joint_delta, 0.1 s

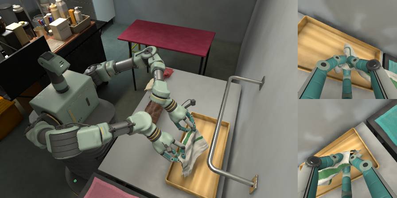R joints 127 12 -126 92 -120 63 45, 668 -59 983, 72 -1 -69, -63 -43 -65, 5, tips 0 -18 145, 3 -2 147, -9 3 146. L joints 113 26 -104 93 -136 81 17, 678 109 985, 72 -1 -70, 57 -57 59, 4, tips 0 8 146, 7 -6 147, -10 -7 146. Torso joints 209. Base. Camera 735 -446 1769, -31 61 -73, 91 41 -4

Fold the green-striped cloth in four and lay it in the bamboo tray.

R472483479449438452505502t500505498i483495489m514494492 L465493503474407466585496t500490495i485510490m511507493 B500500500
